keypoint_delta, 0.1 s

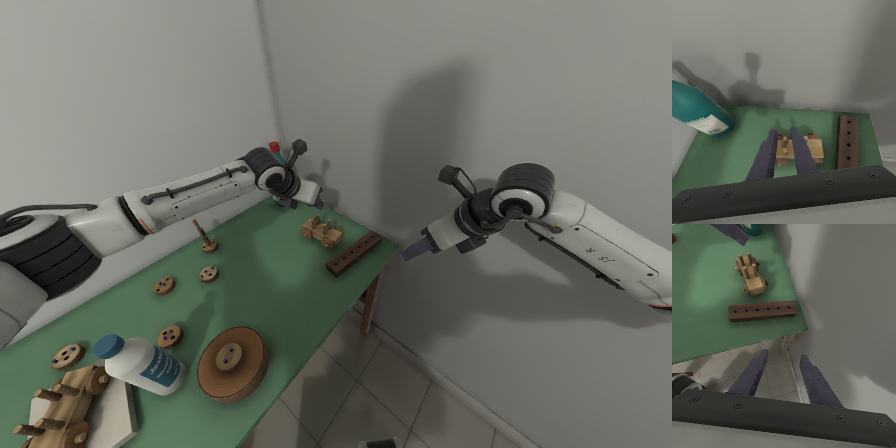R 195 407 347, -20 90 38, 88 0 47, 59. L -62 408 525, 27 77 58, 90 0 -43, 25. Base. Head -6 43. Camera 1263, 0 68 73, 100 0 0

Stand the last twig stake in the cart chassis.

R500500500 L494476485502500500502500500 B500500500
